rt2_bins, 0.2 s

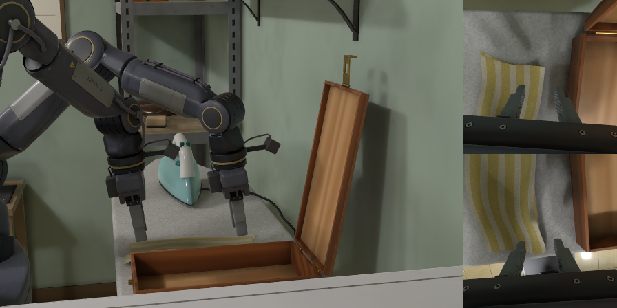R 392 3 947, 14 -1 -99, -6 -100 0, 44. L 582 -9 948, 14 -1 -99, -6 -100 0, 44. Base. Camera 334 -1200 1371, 19 96 -23, 98 -19 -1

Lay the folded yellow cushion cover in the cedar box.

0 128 128 122 128 128 128 153 128 128 122 128 128 128 152 128 128 128
